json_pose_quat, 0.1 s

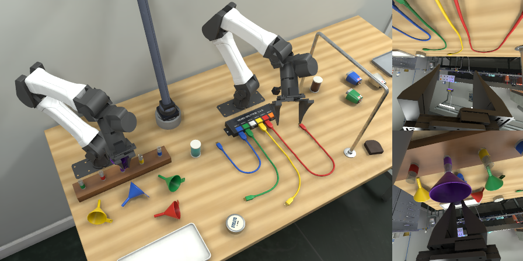R 196 -239 113, 53 3 -84, -3 100 1, 15. L 298 330 123, 71 -29 -64, 42 91 5, 75. Camera 839 -320 1076, -54 29 -79, 47 88 0
{"right": {"position": [0.196, -0.239, 0.113], "rotation": [0.279, -0.016, 0.960, 0.009], "gripper": 0.015}, "left": {"position": [0.298, 0.330, 0.123], "rotation": [0.416, 0.204, 0.884, -0.067], "gripper": 0.075}}

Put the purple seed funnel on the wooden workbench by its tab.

{"right": {"rotation": [0.280, -0.015, 0.960, 0.009], "gripper": 0.005}}
